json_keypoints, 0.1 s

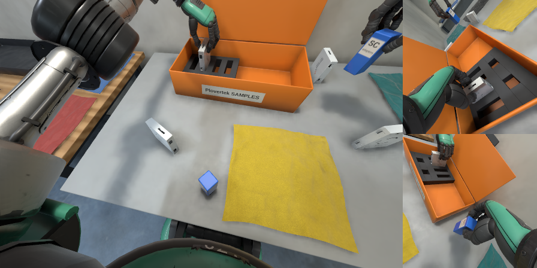R 559 -272 202, -2 -1 -100, 87 50 -2, 25, tips 15 28 124, 21 68 125, 4 69 125, -12 64 122, -28 66 109. L 696 125 103, 9 -3 -100, 13 99 -2, 15, tips 16 -33 124, 21 -63 125, 5 -64 125, -12 -62 122, -28 -62 109. Base. Head 12 44. Camera 191 17 359, 49 15 -86, 20 -98 -6
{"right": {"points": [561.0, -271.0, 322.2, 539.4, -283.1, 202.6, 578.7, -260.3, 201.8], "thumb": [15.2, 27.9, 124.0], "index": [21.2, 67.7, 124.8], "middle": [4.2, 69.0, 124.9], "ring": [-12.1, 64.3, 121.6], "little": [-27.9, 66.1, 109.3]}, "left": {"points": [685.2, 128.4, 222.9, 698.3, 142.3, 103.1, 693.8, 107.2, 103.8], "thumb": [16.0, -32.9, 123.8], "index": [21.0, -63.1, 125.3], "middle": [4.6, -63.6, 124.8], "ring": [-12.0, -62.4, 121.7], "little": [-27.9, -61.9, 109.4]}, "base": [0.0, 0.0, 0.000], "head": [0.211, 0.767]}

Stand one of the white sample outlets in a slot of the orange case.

{"right": {"points": [560.7, -270.9, 322.2, 545.5, -279.4, 202.4, 572.2, -263.9, 201.9], "thumb": [15.9, 42.7, 120.0], "index": [21.5, 58.7, 122.3], "middle": [4.4, 64.6, 123.6], "ring": [-12.2, 64.6, 121.6], "little": [-27.7, 66.7, 109.3]}, "left": {"points": [685.2, 128.4, 221.7, 697.3, 135.0, 102.1, 694.7, 114.5, 102.5], "thumb": [17.4, -46.8, 119.1], "index": [20.5, -52.6, 122.1], "middle": [4.7, -61.9, 124.2], "ring": [-11.6, -60.0, 121.2], "little": [-27.7, -62.5, 109.3]}}
